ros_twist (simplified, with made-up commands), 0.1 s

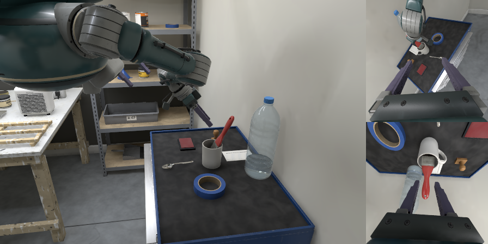R 434 -208 198, 42 -47 -78, 75 67 0, 40. L 321 31 350, 19 -71 -68, -94 8 -34, 80. Camera -323 -647 600, 73 54 -42, 59 -80 1

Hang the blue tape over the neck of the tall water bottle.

right_twist: {linear: {x: -0.030, y: 0.036, z: 0.034}, angular: {x: 0.00, y: 0.00, z: 0.00}}
right_gripper: {position: 0.040}
left_twist: {linear: {x: 0.000, y: 0.000, z: 0.000}, angular: {x: 0.00, y: 0.00, z: 0.00}}
left_gripper: {position: 0.080}
